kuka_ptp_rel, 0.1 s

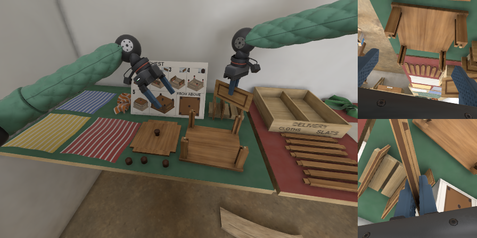R joints -41 132 39 108 116 -71 11, 735 -332 191, 0 0 -100, -51 86 0, 7. L joints 80 34 -64 108 115 -83 -44, 659 -25 224, -31 -55 -78, 88 -48 0, 110. Torso joints 530. Camera 149 -13 503, 79 -10 -60, -13 -99 0

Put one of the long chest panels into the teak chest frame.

R: PTP_REL {A1 0.00, A2 -0.23, A3 0.58, A4 0.98, A5 0.08, A6 -0.46, A7 -3.03}
R: GRIP(0.0)
